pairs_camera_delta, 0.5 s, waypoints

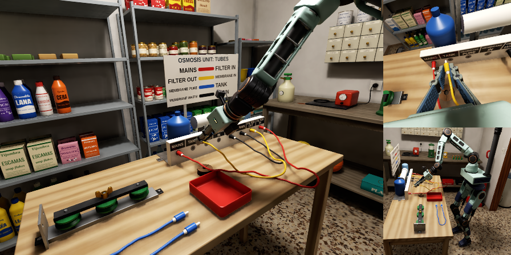R 38 43 739, -45 49 74, 76 -23 61, 14. Camera 379, -4 -95 -30

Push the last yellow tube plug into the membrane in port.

position x=+115 y=+3 z=+78 rotation rx=+4.9 ry=+5.3 rz=+5.3 grip=-14
